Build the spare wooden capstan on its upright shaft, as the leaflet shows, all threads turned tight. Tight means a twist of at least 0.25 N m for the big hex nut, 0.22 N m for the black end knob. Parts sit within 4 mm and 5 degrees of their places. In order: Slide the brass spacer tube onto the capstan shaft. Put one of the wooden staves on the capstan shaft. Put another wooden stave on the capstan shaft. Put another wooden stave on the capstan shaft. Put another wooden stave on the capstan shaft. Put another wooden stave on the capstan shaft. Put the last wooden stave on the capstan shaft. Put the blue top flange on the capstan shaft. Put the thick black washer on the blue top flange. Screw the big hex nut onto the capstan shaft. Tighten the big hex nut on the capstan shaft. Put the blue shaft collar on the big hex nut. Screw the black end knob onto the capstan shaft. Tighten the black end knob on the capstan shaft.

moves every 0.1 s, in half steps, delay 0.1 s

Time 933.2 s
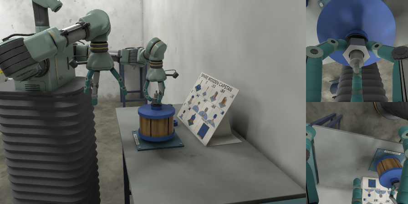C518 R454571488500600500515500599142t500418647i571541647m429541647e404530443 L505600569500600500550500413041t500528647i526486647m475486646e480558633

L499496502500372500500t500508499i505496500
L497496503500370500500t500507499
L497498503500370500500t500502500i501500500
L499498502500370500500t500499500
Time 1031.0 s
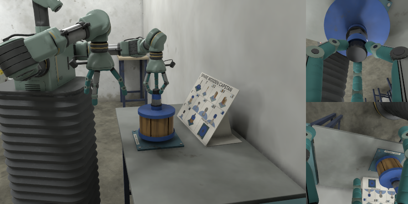C518 R454571488500600500515500599142t500418647i571541647m429541647e404531443 L505589569500600501593500463040t500527646i525487646m474487646e480544634

L497498503500364500500t500503500
L499498502500364500500t500499500i499500500m500499500e495462497
L499496502498364501500
L499496502498366499500t500499500
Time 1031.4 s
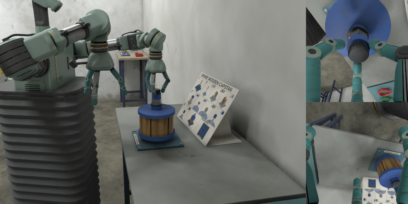C518 R454571488500600500515500599142t500418647i571541647m429541647e404531443 L504590569500600501590500543046t500532647i527484647m473485647e480536634

L497496503499366498500
L497496503500366500500
L497496503500366500500
L499496502500364500500
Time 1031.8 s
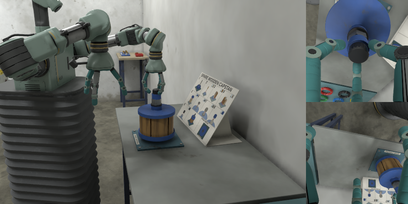C518 R454571488500600500515500599142t500418647i571541647m429541647e405531443 L504589569500600501530499595046t500531647i527484646m473484647e478527634

L499496502500364500500
L499496502499366498500
L497498503499366498500
L497498503499366498500
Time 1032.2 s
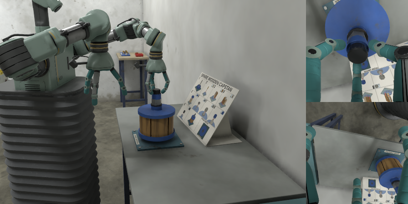C518 R455571488500600500515500599142t500418647i571541647m429541647e405531443 L505589569500600501450499587046t500531647i527484646m473484647e475519632

L497498503498366501500
L499496502498372501500e492480486
L499496502500410500500
hold
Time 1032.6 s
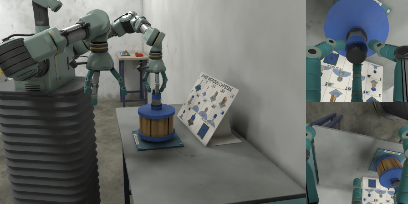C518 R454571488500600500515500599142t500418647i571541647m429541647e405531443 L504589569500600500403500524046t500531647i527484646m473484647e472513630

hold
hold
hold
Lt500495500i496502500m504502500
hold
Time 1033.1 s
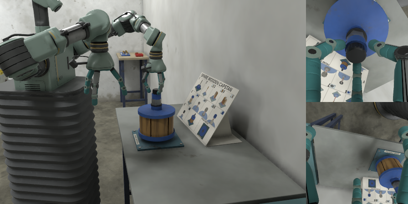C518 R454571488500600500515500599142t500418647i571541647m429541647e405531443 L504589569500600501401500514046t500531647i527484646m473484647e472513629

Lt500495500i496502500m504502500
Lt500495500i496502500m504503500
Lt500495500i496502500m504503500
Lt500495500i496502500m505503500
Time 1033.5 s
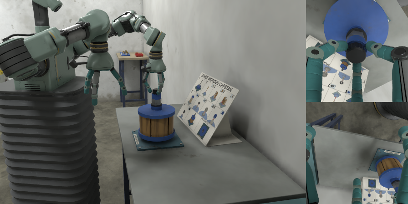C518 R454571488500600500515500599142t500418647i571541647m429541647e405531443 L504589569500600501401500514035t500524647i522487646m477487647e472513629

Lt500495500i496503500m500500499
Lt500499500i499501500m502501499
Lt500491496i488507494m514508494
Lt500484492i479512488m524514488
L497498503500520500500t500483491i477513486m525514486
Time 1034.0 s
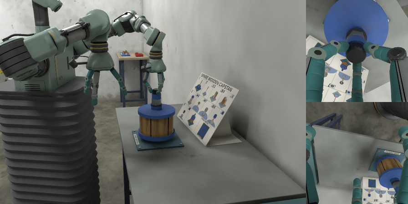C518 R454571488500600500515500599142t500418647i571541647m429541647e404531443 L505589569500600501401500514029t500520646i520489646m479488647e472513630

L497496503500560500500i478512488
L497496503500594500500m524513487
L497496503498612501500
L499496502498616501500
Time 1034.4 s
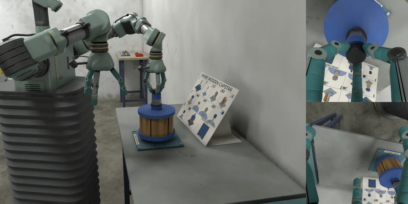C518 R455571488500600500515500599142t500418647i571541647m429541647e404531443 L504589569500600501413500549027t500520646i519489646m479489646e475518632

L498496501498618501500
L498496501500618500500t500481490i476513486m527514484
L496496501500618500500t500479489i474514484m530515482
L496496499500610500500t500476487i471515481m533516479
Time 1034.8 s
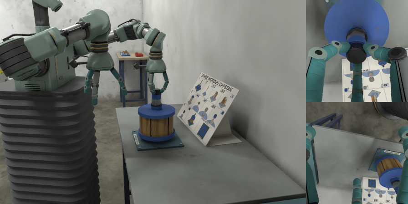C518 R454571488500600500515500599142t500418647i571541647m429541647e404531443 L505589569500600501467500594027t500520646i518490646m479489646e477526634

L496496499500592500500i472515481
L496496499500578500500
L496496499501570502500
L495496497501568502500
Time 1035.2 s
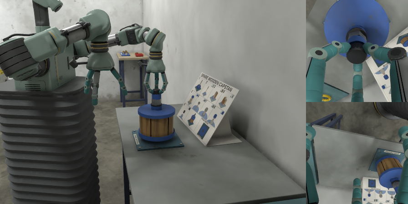C518 R455571488500600500515500599142t500418647i571541647m429541647e404531442 L505590569501600501522499598027t500520646i518489646m478490646e479532635

L495496497499566502500
L495496497498566501500
L495496497498566501500
L493496498500566500500
